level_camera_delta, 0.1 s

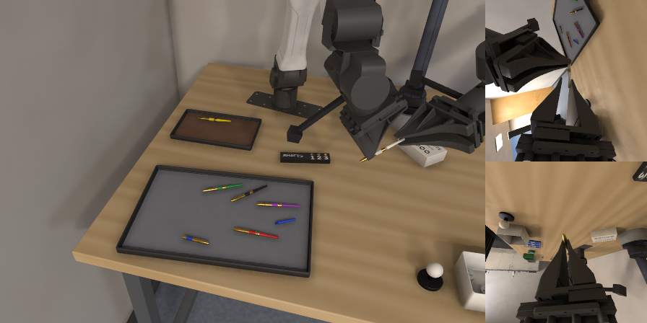R 225 475 587, 57 82 -1, -18 14 97, 5. L 286 450 602, -81 41 -42, 43 90 6, 16. Camera 1398, 0 64 77, 100 0 0

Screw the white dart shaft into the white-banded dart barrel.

R500500499499500500495 L502504500523488505484
